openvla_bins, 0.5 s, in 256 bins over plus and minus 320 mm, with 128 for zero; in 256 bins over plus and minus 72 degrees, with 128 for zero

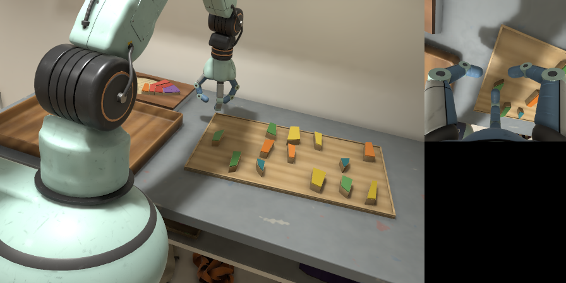R 10 -109 1196, -10 84 53, 90 31 -31, 48, tips 0 -32 133, 28 16 132, -28 16 133. Base. Camera 600, 10 -85 -51

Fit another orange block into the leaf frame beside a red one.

168 146 107 118 208 177 86 128 128 128 128 128 128 128 128 128 128 128 128
